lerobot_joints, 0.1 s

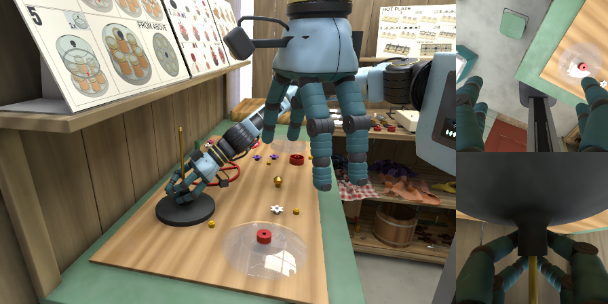R joints 75 63 -96 94 -148 26 150, 652 -318 65, 81 11 -57, -14 99 0, 6, tips 19 -10 131, 19 13 131, -19 7 132, -19 -7 132. L joints 124 17 -105 68 -59 98 -41, 517 77 316, 0 0 -100, 0 -100 0, 112, tips 19 66 131, 19 -66 131, -19 -66 131, -19 66 131. Torso joints 648. Base. Camera 672 341 427, -23 -90 -36, -97 25 -1
{"right_j1.pos": 75.2, "right_j2.pos": 63.4, "right_j3.pos": -96.5, "right_j4.pos": 93.6, "right_j5.pos": -147.6, "right_j6.pos": 26.4, "right_j7.pos": 150.5, "right_grip.pos": 6, "right_thumb_x.pos": 18.6, "right_thumb_y.pos": -10.1, "right_thumb_z.pos": 131.0, "right_index_x.pos": 18.6, "right_index_y.pos": 12.5, "right_index_z.pos": 131.0, "right_middle_x.pos": -18.6, "right_middle_y.pos": 6.8, "right_middle_z.pos": 131.5, "right_ring_x.pos": -18.6, "right_ring_y.pos": -6.7, "right_ring_z.pos": 131.6, "left_j1.pos": 123.7, "left_j2.pos": 16.5, "left_j3.pos": -105.2, "left_j4.pos": 67.7, "left_j5.pos": -58.6, "left_j6.pos": 98.1, "left_j7.pos": -40.9, "left_grip.pos": 100, "left_thumb_x.pos": 18.6, "left_thumb_y.pos": 66.1, "left_thumb_z.pos": 131.0, "left_index_x.pos": 18.6, "left_index_y.pos": -66.1, "left_index_z.pos": 131.0, "left_middle_x.pos": -18.6, "left_middle_y.pos": -66.1, "left_middle_z.pos": 131.0, "left_ring_x.pos": -18.6, "left_ring_y.pos": 66.1, "left_ring_z.pos": 131.0, "t1.pos": 648.4, "forward.pos": 0.0, "left.pos": 0.0, "turn_left.pos": 0.0}

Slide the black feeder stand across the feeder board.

{"right_j1.pos": 75.2, "right_j2.pos": 63.6, "right_j3.pos": -96.4, "right_j4.pos": 93.8, "right_j5.pos": -147.7, "right_j6.pos": 26.5, "right_j7.pos": 150.6, "right_grip.pos": 0, "right_thumb_x.pos": 18.6, "right_thumb_y.pos": 2.4, "right_thumb_z.pos": 123.4, "right_index_x.pos": 18.6, "right_index_y.pos": -10.4, "right_index_z.pos": 119.4, "right_middle_x.pos": -18.6, "right_middle_y.pos": -13.7, "right_middle_z.pos": 118.4, "right_ring_x.pos": -18.6, "right_ring_y.pos": 13.8, "right_ring_z.pos": 118.4, "left_j1.pos": 123.8, "left_j2.pos": 16.6, "left_j3.pos": -105.2, "left_j4.pos": 67.9, "left_j5.pos": -58.6, "left_j6.pos": 98.1, "left_j7.pos": -40.8, "left_grip.pos": 100, "left_thumb_x.pos": 18.6, "left_thumb_y.pos": 66.1, "left_thumb_z.pos": 131.0, "left_index_x.pos": 18.6, "left_index_y.pos": -66.1, "left_index_z.pos": 131.0, "left_middle_x.pos": -18.6, "left_middle_y.pos": -66.1, "left_middle_z.pos": 131.0, "left_ring_x.pos": -18.6, "left_ring_y.pos": 66.1, "left_ring_z.pos": 131.0, "t1.pos": 648.4, "forward.pos": 0.0, "left.pos": 0.0, "turn_left.pos": 0.0}
